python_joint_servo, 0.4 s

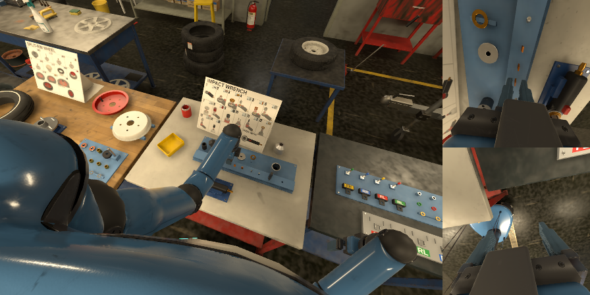R joints 36 -12 124 0 -112 -36, 291 -366 986, 0 0 -100, 0 -100 0, 94. L joints -9 19 74 0 -94 -82, 544 148 915, 0 0 -100, -100 1 0, 17. Torso joints 819. Base. Camera 90 35 1733, 52 18 -83, 34 -94 1
right.servo_j([0.632, -0.216, 2.168, 0.003, -1.958, -0.631])
right.gripper.move(0.094)
left.servo_j([-0.157, 0.339, 1.296, -0.004, -1.641, -1.423])
left.gripper.move(0.017)
torso.move(0.819)
base.move(0.000, 0.000, 0.000)

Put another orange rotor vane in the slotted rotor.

left.servo_j([-0.157, 0.341, 1.235, -0.004, -1.582, -1.423])
